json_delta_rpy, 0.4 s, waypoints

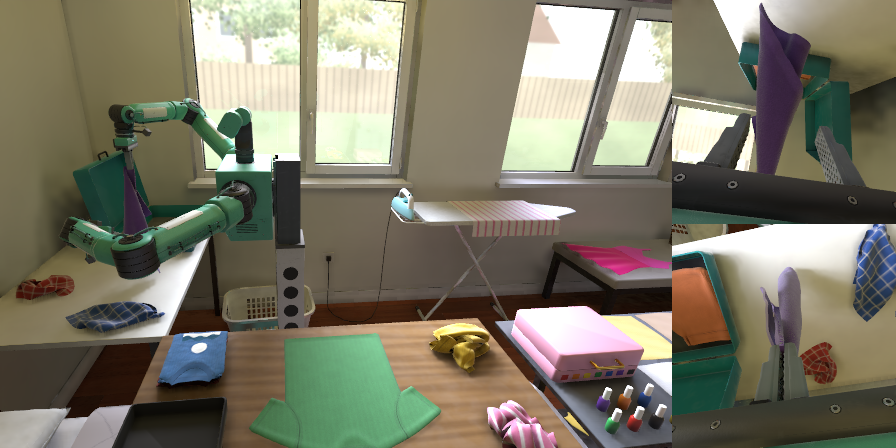R 528 -101 1272, 1 0 -100, 1 100 0, 2. L 557 144 1065, -2 -88 -47, 100 -3 0, 66. Base. Camera -72 1515 1646, -15 -92 -37, -99 15 4

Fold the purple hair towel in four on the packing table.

{"right": {"position": {"x": -0.2, "y": -1.5, "z": 0.1}, "rotation": {"roll": -0.1, "pitch": 0.2, "yaw": 0.0}, "grip": 0.00}, "left": {"position": {"x": 0.1, "y": -0.8, "z": 0.5}, "rotation": {"roll": 0.0, "pitch": 0.0, "yaw": -0.1}}, "base": {"forward": 0.1, "left": 0.0, "turn_left": 0.0}}
